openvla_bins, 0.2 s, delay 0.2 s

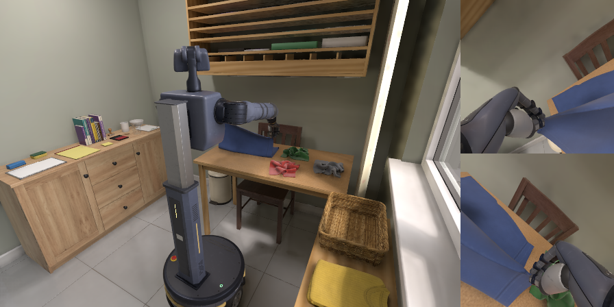R 321 -133 1808, 2 93 36, 43 -33 84, 0, tips 15 38 125, 20 50 125, 5 52 126, -12 47 122, -27 49 109. L -68 -296 1955, 12 83 55, -42 55 -73, 0, tips 16 -42 124, 22 -53 126, 5 -54 126, -12 -47 122, -27 -49 109. Base. Camera 788, -3 -92 -39

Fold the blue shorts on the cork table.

127 129 126 128 128 128 0 128 128 128 128 128 128 128 128 128 128 128 128 128 128 128 127 129 127 128 128 128 0 128 128 128 128 128 128 128 128 128 128 128 128 128 128 128 129 128 128
